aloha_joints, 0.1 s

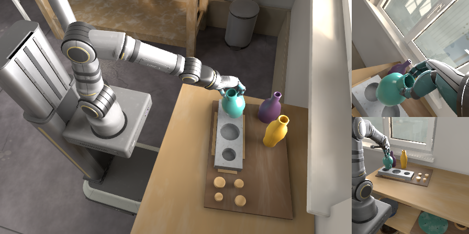R joints 6 1 22 118 17 11 -19, 510 157 198, 24 9 -97, 91 34 26, 32, tips 12 17 104, 19 61 105, 3 61 105. Torso joints 466. Base. Camera 498 -413 925, -18 50 -85, 96 28 -4
[0.101, 0.009, 0.387, 2.052, 0.301, 0.184, -0.340, 0.40, 0.012, 0.017, 0.104, 0.019, 0.061, 0.105, 0.003, 0.061, 0.105, 0.466, 0.000, 0.000, 0.000]

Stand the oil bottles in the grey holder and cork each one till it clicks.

[0.074, -0.017, 0.416, 2.097, 0.297, 0.136, -0.319, 0.22, 0.015, 0.044, 0.096, 0.017, 0.043, 0.100, 0.004, 0.053, 0.103, 0.467, 0.000, 0.000, 0.000]
